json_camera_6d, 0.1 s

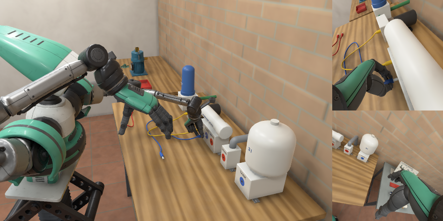R -55 51 693, 1 89 45, 100 -1 1, 96, tips 15 -12 123, 21 106 124, 4 106 125, -13 107 122, -28 104 102. L 177 125 1382, 37 89 28, 35 15 -93, 9, tips 14 -33 124, 23 -57 126, 6 -59 125, -10 -43 56, -22 -41 51. Base. Camera 793, -1 -89 -45
{"right": {"position": [-0.055, 0.051, 0.693], "rotation": [-0.012, -0.451, 0.892, 1.000, -0.012, 0.007], "gripper": 0.096, "thumb": [0.015, -0.012, 0.123], "index": [0.021, 0.106, 0.124], "middle": [0.004, 0.106, 0.125], "ring": [-0.013, 0.107, 0.122], "little": [-0.028, 0.104, 0.102]}, "left": {"position": [0.177, 0.125, 1.382], "rotation": [0.864, -0.435, 0.254, 0.346, 0.146, -0.927], "gripper": 0.009, "thumb": [0.014, -0.033, 0.124], "index": [0.023, -0.057, 0.126], "middle": [0.006, -0.059, 0.125], "ring": [-0.010, -0.043, 0.056], "little": [-0.022, -0.041, 0.051]}, "base": [0.000, 0.000, 0.000]}

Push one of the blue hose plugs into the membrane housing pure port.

{"right": {"position": [-0.055, 0.051, 0.693], "rotation": [-0.012, -0.451, 0.892, 1.000, -0.012, 0.007], "gripper": 0.096, "thumb": [0.015, -0.012, 0.123], "index": [0.021, 0.106, 0.124], "middle": [0.004, 0.106, 0.125], "ring": [-0.013, 0.107, 0.122], "little": [-0.028, 0.104, 0.102]}, "left": {"position": [0.176, 0.126, 1.382], "rotation": [0.864, -0.434, 0.255, 0.347, 0.145, -0.927], "gripper": 0.000, "thumb": [0.019, -0.053, 0.117], "index": [0.021, -0.044, 0.121], "middle": [0.006, -0.049, 0.121], "ring": [-0.011, -0.042, 0.056], "little": [-0.022, -0.041, 0.051]}, "base": [0.000, 0.000, 0.000]}
